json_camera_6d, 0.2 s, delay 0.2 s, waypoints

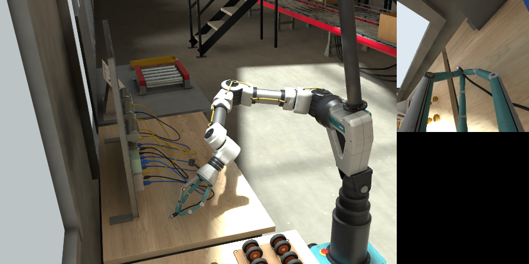R -70 291 1558, -62 77 -14, 54 55 64, 4, tips 0 -8 198, 9 3 199, -7 3 199. Base. Camera 986, -7 -90 -43
{"arm": {"position": [-0.070, 0.291, 1.558], "rotation": [-0.569, -0.318, 0.758, 0.537, 0.554, 0.636], "gripper": 0.004, "thumb": [0.000, -0.008, 0.198], "index": [0.009, 0.003, 0.199], "middle": [-0.007, 0.003, 0.199]}, "base": [0.000, 0.000, 0.000]}

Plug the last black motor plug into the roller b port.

{"arm": {"position": [0.018, 0.241, 1.579], "rotation": [-0.503, -0.345, 0.792, 0.557, 0.571, 0.603], "gripper": 0.000, "thumb": [0.000, -0.008, 0.198], "index": [0.003, 0.002, 0.197], "middle": [-0.001, 0.001, 0.197]}, "base": [0.000, 0.000, 0.000]}
